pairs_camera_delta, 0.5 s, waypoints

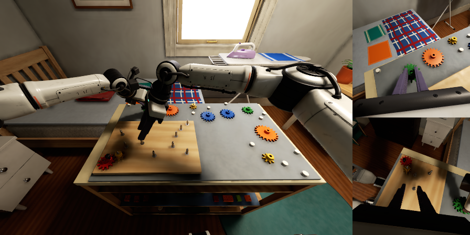R -138 58 468, -46 72 52, -24 -67 70, 40. L -167 -76 657, 17 20 96, 95 21 -21, 22. Base. Camera 490, 0 -73 -68

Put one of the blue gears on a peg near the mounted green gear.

R: position x=+172 y=-67 z=+66 rotation rx=-0.3 ry=+20.0 rz=+18.6 grip=+1 | L: position x=+140 y=+56 z=-77 rotation rx=-0.2 ry=+14.4 rz=+13.5 grip=-22 | base forward=+0 left=+0 turn_left=+0.0
